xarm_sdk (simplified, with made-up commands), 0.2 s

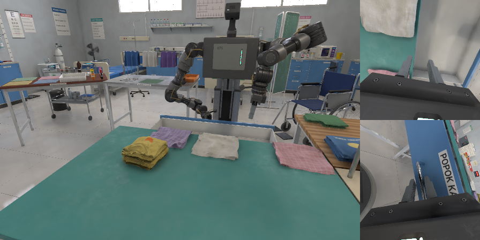R 206 -63 673, 71 59 -39, 48 0 88, 24. L 534 154 910, 8 -15 -99, -99 8 -9, 40. Base. Camera 1576 63 1277, -89 -25 -37, -27 96 0
right.set_servo_cartesian([205.9, -62.5, 672.6, 113.7, -16.4, 122.5])
right.set_gripper_position(184)
left.set_servo_cartesian([534.3, 154.1, 910.2, -175.0, -8.0, -95.0])
left.set_gripper_position(308)
base.move(0.0, 0.0, 0.0)

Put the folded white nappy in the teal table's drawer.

right.set_servo_cartesian([206.2, -62.6, 672.6, 113.7, -16.5, 122.5])
right.set_gripper_position(183)
left.set_servo_cartesian([534.5, 154.1, 910.3, -175.0, -8.0, -95.0])
base.move(0.1, 0.0, 0.0)
